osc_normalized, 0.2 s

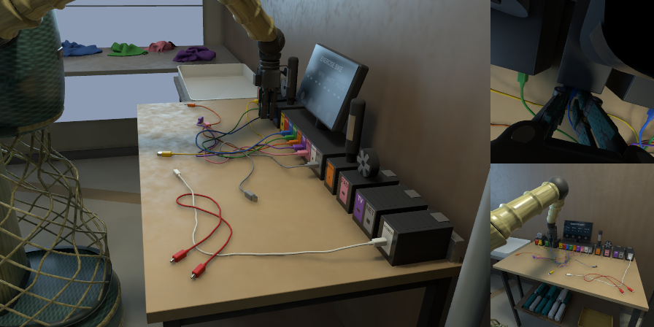R 834 -34 51, -1 0 -100, 9 -100 0, 13. Base. Camera 564 -1401 523, 13 89 -43, 99 -13 2

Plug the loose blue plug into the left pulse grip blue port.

[-0.005, 0.000, -0.001, 0.001, 0.007, 0.009, 0.52, 0.000, 0.000, 0.000]
